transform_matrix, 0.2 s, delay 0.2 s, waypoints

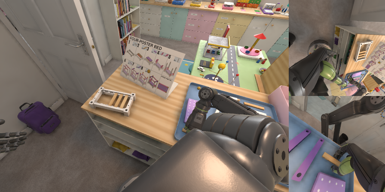R 132 -406 19, -1 -1 -100, -42 91 0, 30, tips 16 24 125, 24 69 126, 6 69 125, -10 40 66, -22 39 59. L 490 202 242, -22 -96 -17, -17 -14 98, 96, tips 15 12 123, 21 -106 124, 4 -106 125, -13 -107 122, -28 -104 102. Base. Head -37 49. Camera 83 -47 620, 52 -39 -76, -61 -80 0
right matrix: -0.905 -0.425 -0.007 0.132 -0.425 0.905 -0.005 -0.406 0.008 -0.002 -1.000 0.019; gripper: 0.030; thumb: 0.016 0.024 0.125; index: 0.024 0.069 0.126; middle: 0.006 0.069 0.125; ring: -0.010 0.040 0.066; little: -0.022 0.039 0.059
left matrix: 0.960 -0.171 -0.223 0.490 -0.247 -0.138 -0.959 0.202 0.133 0.976 -0.175 0.242; gripper: 0.096; thumb: 0.015 0.012 0.123; index: 0.021 -0.106 0.124; middle: 0.004 -0.106 0.125; ring: -0.013 -0.107 0.122; little: -0.028 -0.104 0.102
base: 0.000 0.000 0.000
head: -0.651 0.863

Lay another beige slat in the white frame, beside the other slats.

right matrix: -0.904 -0.427 -0.008 0.132 -0.427 0.904 0.000 -0.406 0.007 0.004 -1.000 0.018; gripper: 0.004; thumb: 0.015 0.033 0.125; index: 0.024 0.059 0.126; middle: 0.006 0.060 0.125; little: -0.021 0.039 0.059
left matrix: 0.960 -0.170 -0.223 0.489 -0.247 -0.139 -0.959 0.202 0.132 0.976 -0.175 0.242
base: 0.001 0.000 0.001
